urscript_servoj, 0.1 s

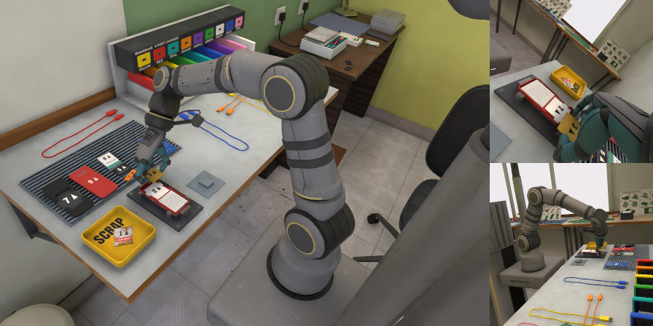R joints 14 21 10 98 34 75 -105, 433 60 36, -13 0 -99, 0 100 0, 24, tips 14 14 91, 14 65 92, 5 36 54. Torso joints 446. Base. Camera 10 416 586, 35 -65 -67, -82 -56 11
servoj([0.2510, 0.3632, 0.1668, 1.7094, 0.5906, 1.3144, -1.8384])
rq_move(180)
set_thumb([0.014, 0.014, 0.091])
set_index([0.014, 0.065, 0.092])
set_middle([0.005, 0.036, 0.054])
set_torso([0.446])
set_base([0.000, 0.000, 0.0000])

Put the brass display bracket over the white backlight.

servoj([0.2362, 0.2720, 0.1856, 1.8457, 0.6142, 1.2770, -1.8292])
rq_move(226)
set_thumb([0.014, 0.022, 0.089])
set_index([0.015, 0.057, 0.089])
set_middle([0.005, 0.037, 0.053])
set_base([0.000, 0.000, -0.0001])
